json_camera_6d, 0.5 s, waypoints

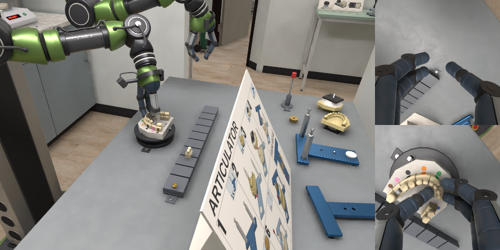R -112 -33 833, -3 84 54, -50 -48 72, 9, tips 0 -13 145, 12 13 147, -12 13 147. L 49 -250 1005, -2 84 54, 95 -16 28, 23, tips 0 21 145, 12 -20 147, -12 -19 147. Base. Camera 500, 2 -84 -54
{"right": {"position": [-0.112, -0.033, 0.833], "rotation": [-0.867, 0.247, -0.433, -0.498, -0.476, 0.725], "gripper": 0.009, "thumb": [0.000, -0.013, 0.145], "index": [0.012, 0.013, 0.147], "middle": [-0.012, 0.013, 0.147]}, "left": {"position": [0.049, -0.250, 1.005], "rotation": [-0.324, -0.518, 0.792, 0.946, -0.159, 0.283], "gripper": 0.023, "thumb": [0.000, 0.021, 0.145], "index": [0.012, -0.020, 0.147], "middle": [-0.012, -0.019, 0.147]}, "base": [0.000, 0.000, 0.000]}

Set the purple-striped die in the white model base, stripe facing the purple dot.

{"right": {"position": [-0.112, -0.031, 0.835], "rotation": [-0.867, 0.252, -0.430, -0.498, -0.474, 0.727], "gripper": 0.000, "thumb": [0.000, -0.009, 0.144], "index": [0.012, 0.008, 0.145], "middle": [-0.012, 0.007, 0.145]}, "left": {"position": [0.049, -0.250, 1.005], "rotation": [-0.324, -0.518, 0.792, 0.946, -0.159, 0.283], "gripper": 0.023, "thumb": [0.000, 0.020, 0.146], "index": [0.012, -0.020, 0.147], "middle": [-0.012, -0.020, 0.147]}, "base": [0.000, 0.000, 0.000]}
